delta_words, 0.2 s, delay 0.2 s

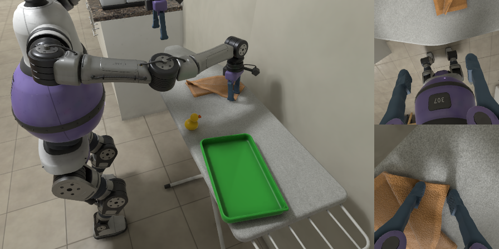R 198 665 919, 8 100 -4, -52 1 -86, 42. L -106 430 1014, 0 100 0, 36 0 -93, 100. Camera 1563, 0 68 74, 100 0 0

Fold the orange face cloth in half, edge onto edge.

R right 6 down 3 away 11 tipaway 0 close 42 L right 1 away 1 tipaway 0
